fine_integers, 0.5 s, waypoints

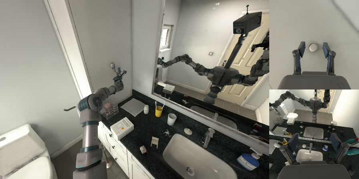R 644 -106 1596, 90 11 -42, 15 -99 8, 96. L 582 773 1417, 51 71 49, 77 -12 -62, 56. Base. Head 43 31. Camera 73 67 1701, 62 58 -53, 68 -73 0
64387,-10561,159619,-26153,-2626,-16889,9600,58236,77325,141651,-11440,-914,-12522,5631,0,0,0,7494,5493

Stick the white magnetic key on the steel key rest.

64333,-10535,159632,-26153,-2636,-16894,9600,54409,69932,138065,-11367,-924,-12555,5630,0,-5,0,7492,5500
